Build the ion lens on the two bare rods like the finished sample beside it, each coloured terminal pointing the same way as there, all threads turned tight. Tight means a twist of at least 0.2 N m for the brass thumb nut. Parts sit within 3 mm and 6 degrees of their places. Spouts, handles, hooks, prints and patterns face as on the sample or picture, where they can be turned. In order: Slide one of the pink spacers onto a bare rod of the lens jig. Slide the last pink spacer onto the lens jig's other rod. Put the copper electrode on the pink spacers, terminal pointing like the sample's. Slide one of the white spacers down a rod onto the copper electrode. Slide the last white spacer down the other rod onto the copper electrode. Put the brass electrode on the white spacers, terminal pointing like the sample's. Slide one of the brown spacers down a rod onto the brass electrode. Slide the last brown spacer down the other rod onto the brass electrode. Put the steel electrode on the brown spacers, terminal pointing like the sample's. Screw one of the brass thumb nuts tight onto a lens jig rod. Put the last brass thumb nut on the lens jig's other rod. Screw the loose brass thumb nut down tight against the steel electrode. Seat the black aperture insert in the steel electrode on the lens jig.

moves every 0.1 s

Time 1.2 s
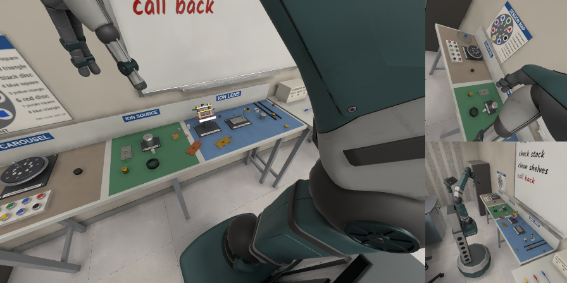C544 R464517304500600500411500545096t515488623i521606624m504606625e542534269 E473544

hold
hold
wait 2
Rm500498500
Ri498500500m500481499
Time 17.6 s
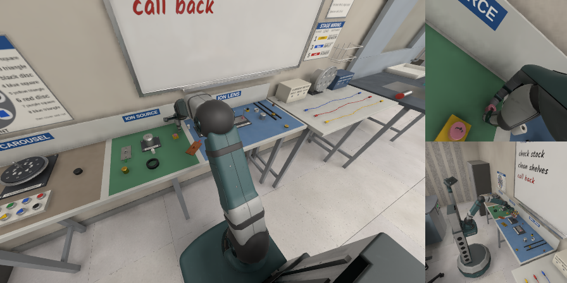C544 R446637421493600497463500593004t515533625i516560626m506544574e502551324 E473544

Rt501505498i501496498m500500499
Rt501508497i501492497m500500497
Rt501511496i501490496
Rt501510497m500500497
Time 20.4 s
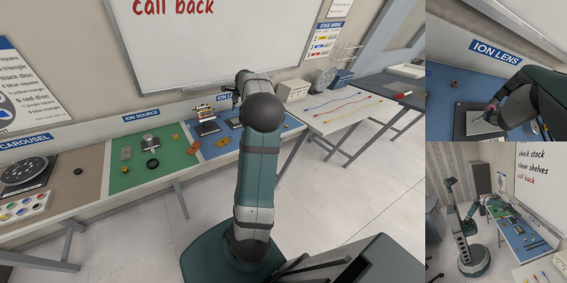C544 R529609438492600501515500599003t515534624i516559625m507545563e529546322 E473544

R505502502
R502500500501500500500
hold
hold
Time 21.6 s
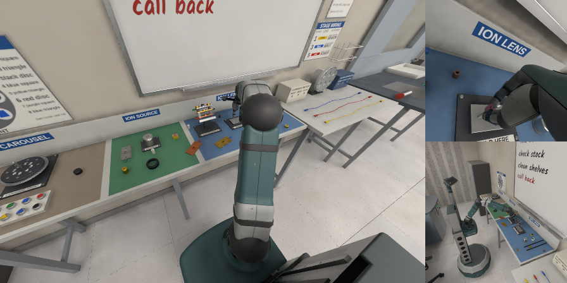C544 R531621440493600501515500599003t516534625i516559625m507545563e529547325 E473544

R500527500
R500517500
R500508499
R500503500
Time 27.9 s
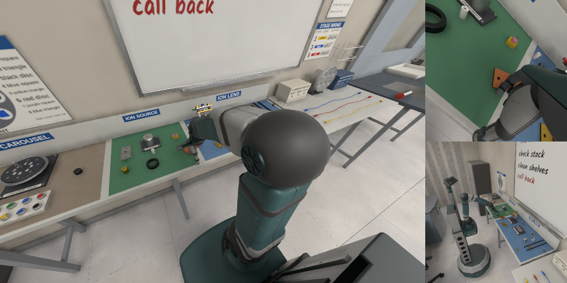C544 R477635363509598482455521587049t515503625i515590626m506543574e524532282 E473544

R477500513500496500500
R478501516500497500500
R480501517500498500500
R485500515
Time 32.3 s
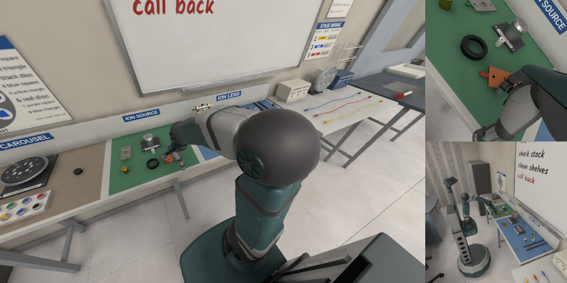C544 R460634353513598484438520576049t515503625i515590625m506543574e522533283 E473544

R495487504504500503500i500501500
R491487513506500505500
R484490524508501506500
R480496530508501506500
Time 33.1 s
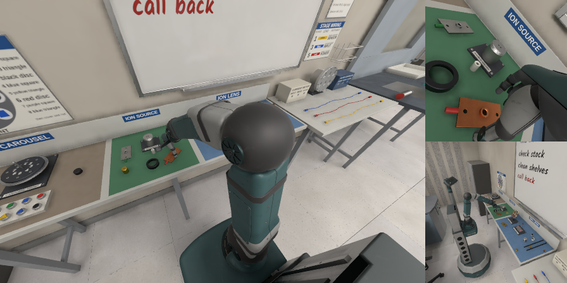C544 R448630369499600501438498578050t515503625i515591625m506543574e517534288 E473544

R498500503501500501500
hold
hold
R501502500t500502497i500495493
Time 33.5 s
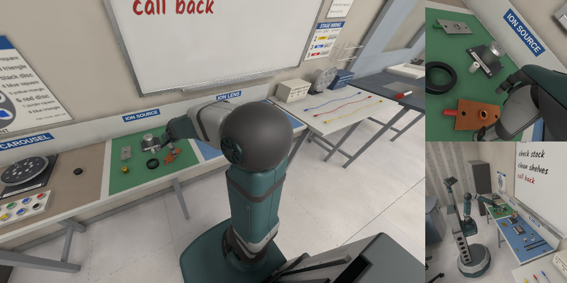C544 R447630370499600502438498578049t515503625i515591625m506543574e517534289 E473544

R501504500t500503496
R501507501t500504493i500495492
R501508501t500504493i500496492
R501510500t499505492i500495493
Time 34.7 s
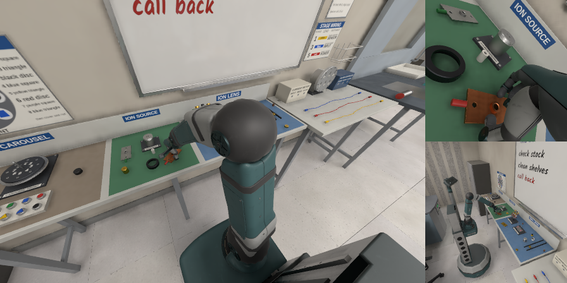C544 R448640370499600502438498578021t517521607i517571608m506543574e513535293 E473544

Rt500502500i500495500
Rt500502500i500495500
Rt500503500i500495500
Rt501504500i501495500
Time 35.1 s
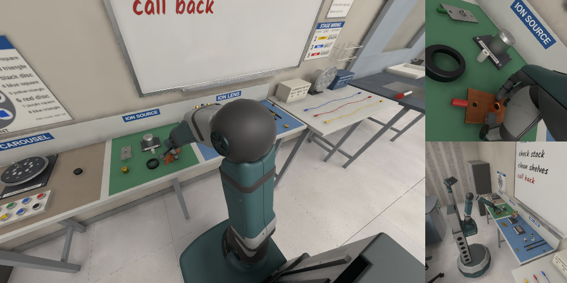C544 R448640370499600502438498578015t517524607i517565608m506543574e513535293 E473544

Rt501504500i501495500
Rt501504500i501495500
Rt500504500i500495500
Rt500504500i500495500
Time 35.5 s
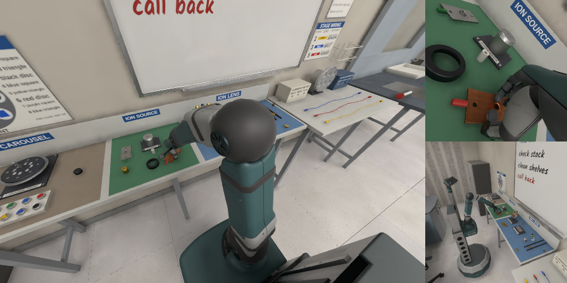C544 R448640370499600502438498578008t517529607i518560608m506543574e513535293 E473544

Rt500504500i500500499
hold
Rt501506497i502491496m500500499
Rt501514492i503483491m500500497
Rt502520488i504478486
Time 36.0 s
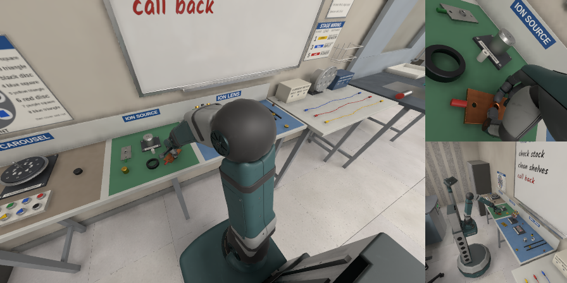C544 R448640370499600502438498578005t518531607i519559608m506543572e513535293 E473544

Rm500500497
Rt502522487i504478485m500500497
Rm500500497
R501496500500501500500m500500497
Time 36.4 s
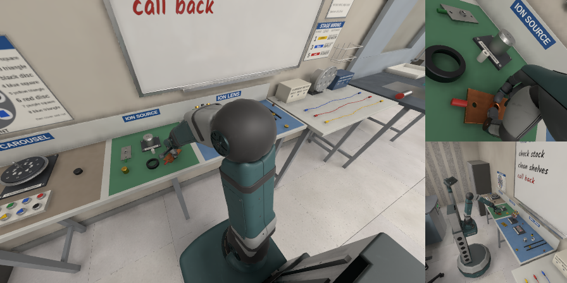C544 R448640370499600502438498578004t518532607i518559609m506543568e513535293 E473544

R502490501
R505479504m500500497
R510469508501503500500
R520465516500506500500m500500497
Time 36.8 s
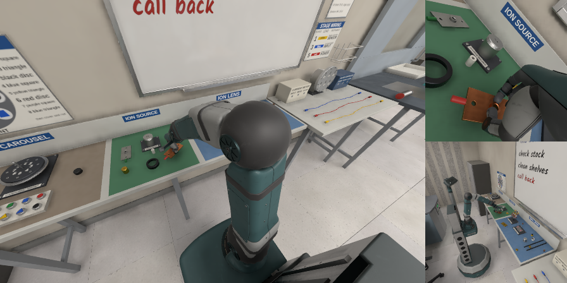C544 R451630372498600502440497580004t519532608i518559609m506543565e517534290 E473544

R530467524500509500500
R537474529500510500500
R541480531500511499500m500501499
R544485533500511499500
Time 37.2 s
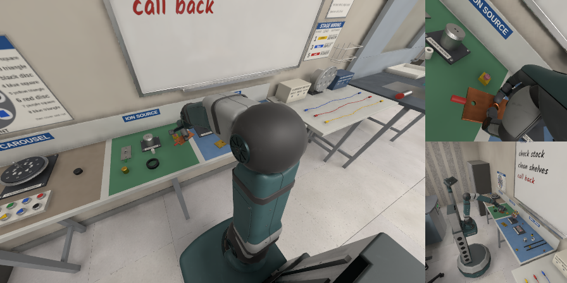C544 R466620385499600502453498588004t519532608i518559609m506544563e521533288 E473544

R545489535501511499500
R545491535501511500500
R546492534500511500500
R547492534500511499500
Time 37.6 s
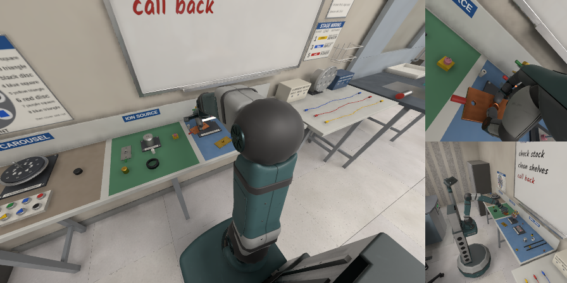C544 R484616399500600502469498595005t519532608i518559609m506544563e521534292 E473544

R547493535501511499500
R546493535501510499500
R546493534501510499500
R546493534500509499500
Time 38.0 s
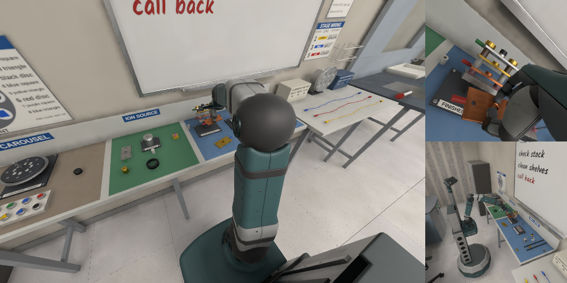C544 R502613414501600503483497598005t519532608i518558609m506544563e523536300 E473544

R546493534500509499500
R546493534501509499500
R546494534501508499500
R546495534501508499500
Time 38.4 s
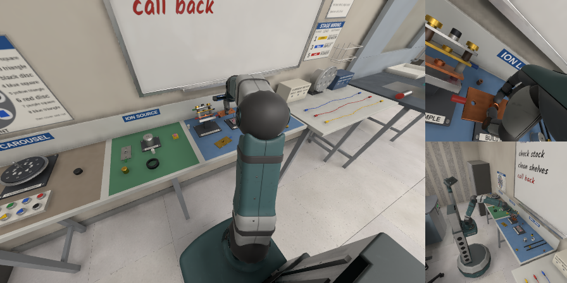C544 R518610427502600503494498600005t519532608i518558609m506544563e525539311 E473544

R545496533501507499500
R543499532500507500500
R539503529500506500500
R529508521501504500500
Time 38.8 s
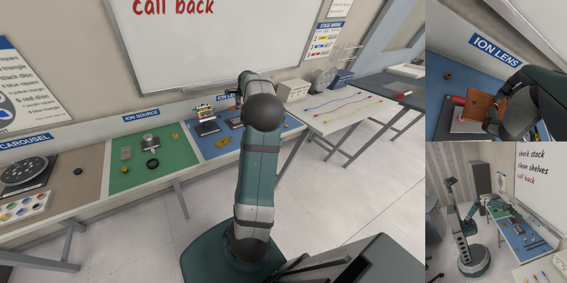C544 R536611442503600502505498600005t519532608i518558609m506544563e530546323 E473544

R518509512501503500500
R508506505
hold
hold
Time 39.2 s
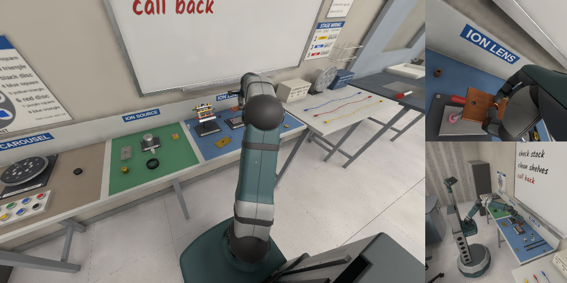C544 R539613444502600502507497600005t519532608i518558609m506544563e531549327 E473544

hold
R500500500500499499500
R499501500498494496500
R498503500496490493500
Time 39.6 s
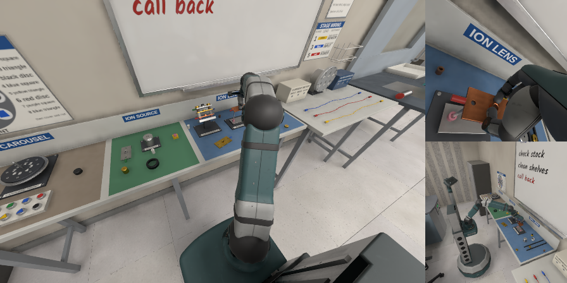C544 R539614444506600501501499600005t519532608i518558609m506544563e531549327 E473544

R498504500496491494500
R499503501498495497500
R500503500t500522485m500501500
R500504500
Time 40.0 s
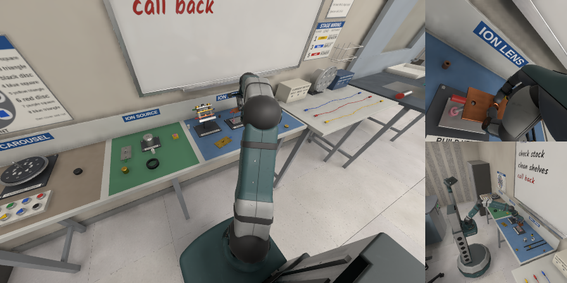C544 R539615444511599499494502600005t519532608i518559609m506545563e531550329 E473544

R500504499
R500504499
R500503500
R500503500
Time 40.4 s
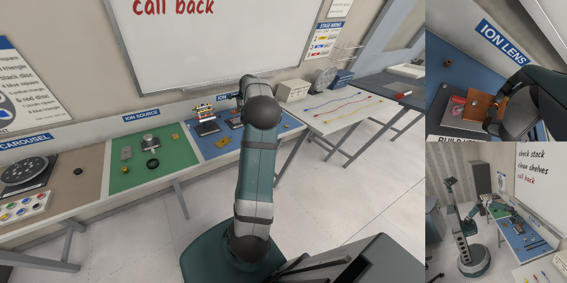C544 R539617444511599499494502600005t519532608i518559609m506545563e531551329 E473544

R500504500
R500503500
R500502500
hold
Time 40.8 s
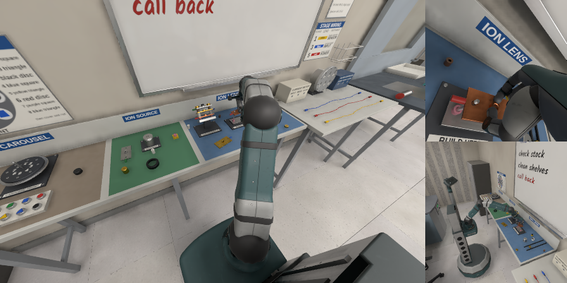C544 R539619444511599499494502600005t519532608i518559609m506545563e531551329 E473544

hold
hold
R500502500501502502500
R500506500501505504500
R501511499502509506500
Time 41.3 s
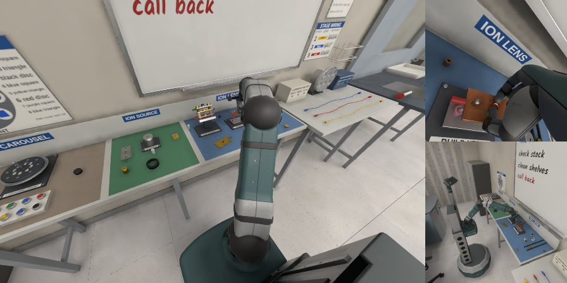C544 R539620444508600499498501600005t518532608i518559609m506545563e531551329 E473544

R501515499503511508500
R501516499504513509500t501521485i505477483
R502517499504512509500
R502515499502508506500
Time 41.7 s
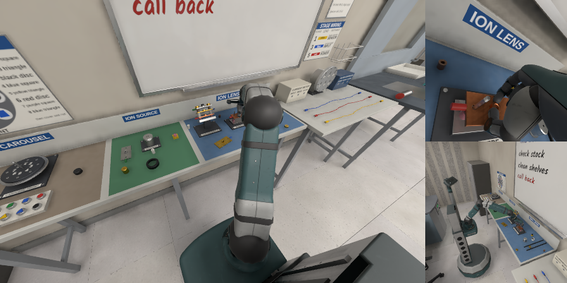C544 R539627444496600504516497599005t516533607i519559610m506545563e532550329 E473544

R501513499
R501509500
R501505500
hold
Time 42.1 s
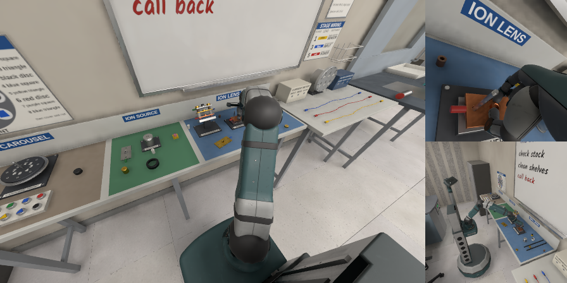C544 R539631444494600504518497598005t516533607i519559610m506545563e532551330 E473544

R500501500
R500501500500500500500
hold
Rt502516490i503481487
R500499500t501506497i501493496
R500495500t500499500i500501500
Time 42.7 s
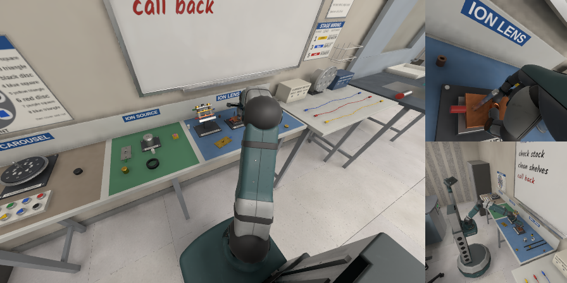C544 R539631444494600504518497598005t516533607i519559610m506545563e532551330 E473544

R500485500t500496501i500503500
R500475499t500494501i500506500
R500473499t500492499i498511498m500499505
R500477500t501496498i498507498m500498507
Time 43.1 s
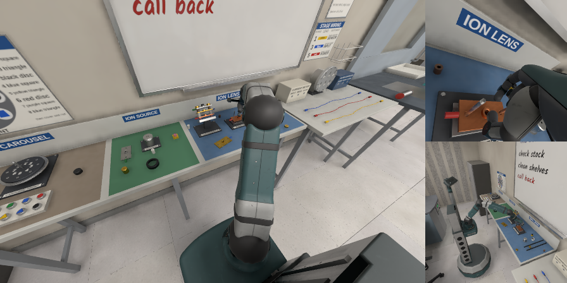C544 R539623444494600504518497598013t516527608i518565610m506545564e532549327 E473544

R500485501m500498508
Rm500500506
Rt501500500m500500504
hold
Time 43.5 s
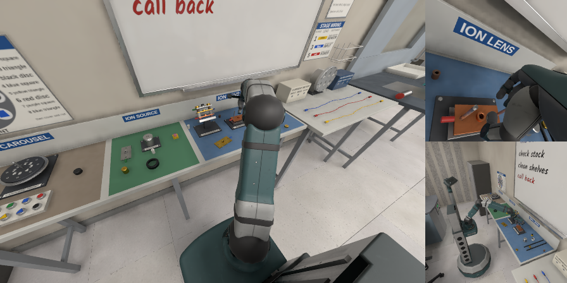C544 R539619444494600504518497598016t517525606i517569608m506543573e532549327 E473544

hold
Rt500498504i499503505m500500501
Rt501488513i498515514
Rt501475518i498528516
Rt499471513i500531509
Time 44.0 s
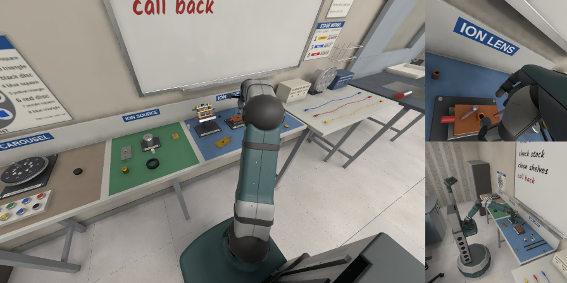C544 R539619444494600504518497598036t518513620i514586623m506543574e532549327 E473544

Rt500475503i501519501
Rt498486499i501508499
Rt498493498
hold
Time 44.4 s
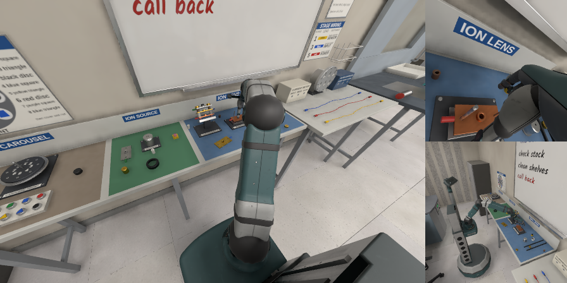C544 R539619444494600504518497598070t517489623i515605624m506543574e532549327 E473544

Rt499504501i500496501
R500493500t500517502i500483502
R499483500500499499500t500516501
R491472496500496498500t500512500i500487500
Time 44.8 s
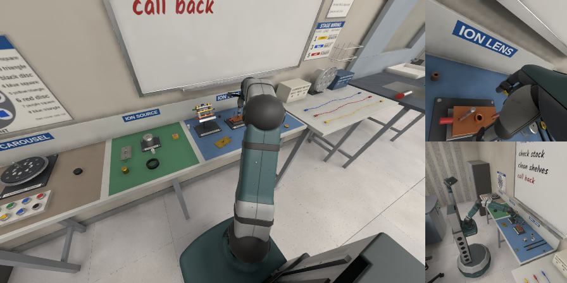C544 R539616444495600504518497598051t515501625i515591626m506543574e532549326 E473544

R479465492499493497500t500509500i500490500
R466466487499491497500t500503500i500498500
R457473483499489497500t501516499i501487499m500500498
R451480482499488497500t500504500i500496500m500501500
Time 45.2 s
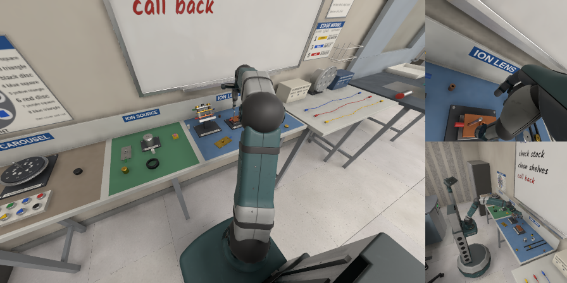C544 R529604440498600503507497600041t515508625i515584626m506543574e528544320 E473544

R448484482500487497500t500503500m500500501
R446487482500487497500m500500501
R446488482499486497500
R445490484499486497500
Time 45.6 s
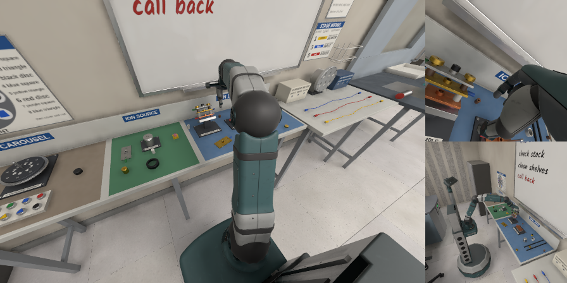C544 R505596430503600503484497599033t515514625i516580626m506543574e522541313 E473544

R444491485500486498500
R443494486500486498500
R443498487500486497500
R444508491500486497500
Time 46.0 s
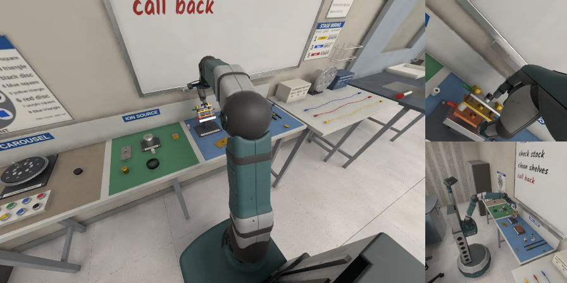C544 R483594424506600504464498593033t515514625i516580626m506543574e517540311 E473544

R446517495500487497500
R453530501500489498500
R463540506501491498500
R476547508501494498500
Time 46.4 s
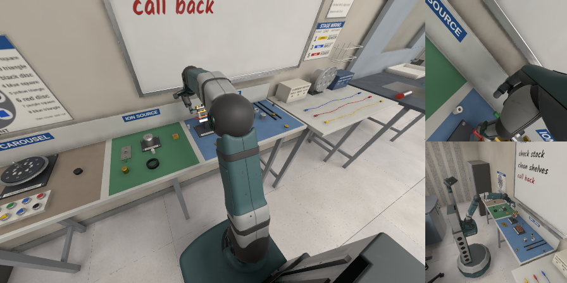C544 R465603423509599505450500587033t515514625i516580626m506543574e510544316 E473544

R487548508501496499500
R494541506
R497530502
R499516500500500500500
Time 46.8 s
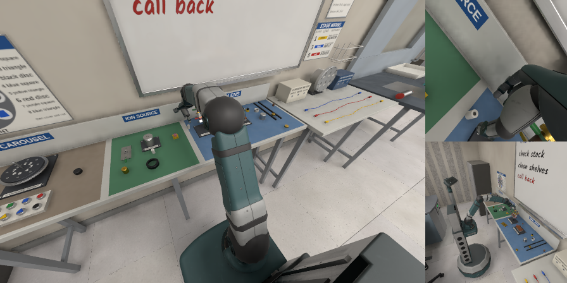C544 R460623426511599507446500584033t515514625i516580626m506543574e507548322 E473544

R500506500
hold
hold
R500505500t500503500i500498500
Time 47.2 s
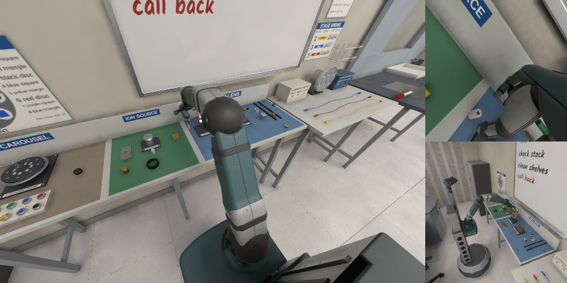C544 R460624426511599507446500584033t515514625i516580626m506543574e507548322 E473544

R500511500t500505500i500495500
R500517500t500505500
R500519499t500505500i500495500
R500519499t500504500i500494500
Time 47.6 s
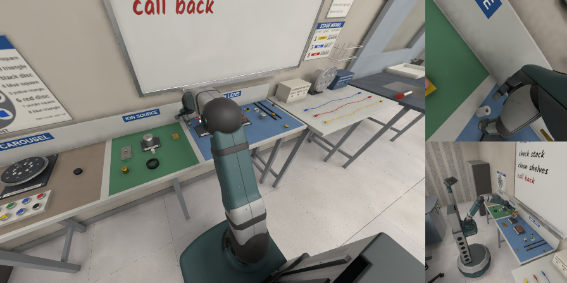C544 R460631426511599507446500584025t516519625i516574626m506543574e506550324 E473544

R500516500t499504500i499494500
R500512500t499505500i499494500
R500507500t500505500i500494500
R500503500t500505500i500493500
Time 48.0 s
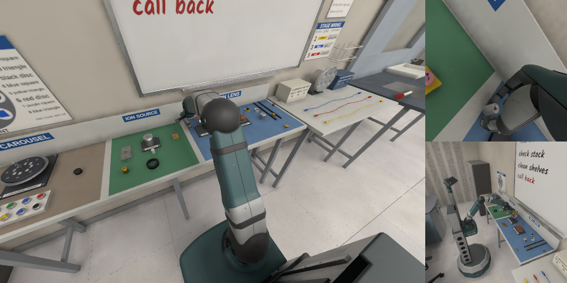C544 R460636426511599507446500584016t515525625i515567626m506543574e506551325 E473544

Rt500505500i500493500
Rt500505500i500493500
Rt500506500i501493500
Rt500505500i501493500
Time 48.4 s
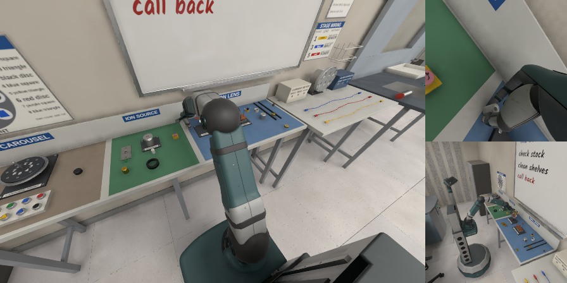C544 R460636426511599507446500584007t515530625i516560626m506543574e506551325 E473544

Rt500506500i501493500
Rt501504499i501495498
Rt501508497i502491496m500500498
Rt501512496i502489495m500500497
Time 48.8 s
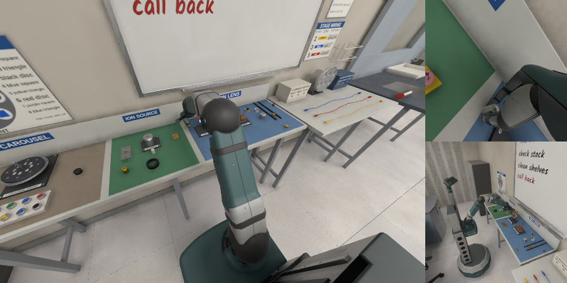C544 R460636426511599507446500584004t515531625i517556626m506543573e506551325 E473544

Rm500500497
Rt501513496i501489496m500500497
Rt502512497m500500497
Rm500500497
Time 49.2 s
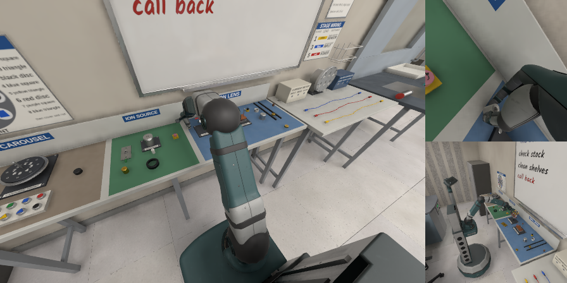C544 R460636426511599507446500584004t514532624i516556625m506544569e506551325 E473544

hold
R500499500m500500497
R500494500
R501487500
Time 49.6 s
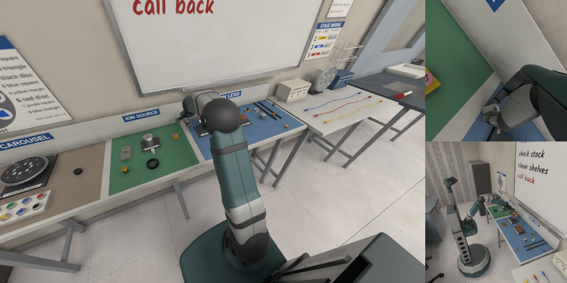C544 R460634426511599507446500584004t514532625i516556625m506544566e506551325 E473544

R501474500t503512497m500500497
R502462500
R505452501500501500500
R508446502m500501498
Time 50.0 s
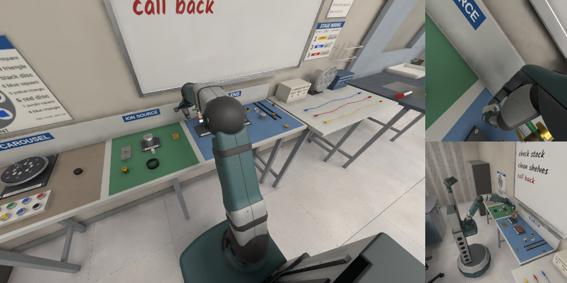C544 R461620427511599507446500584004t515531625i516556625m506544564e508548321 E473544

R513444503500502500500
R519446504500504500500
R529451507500505500500
R537459509499507500500
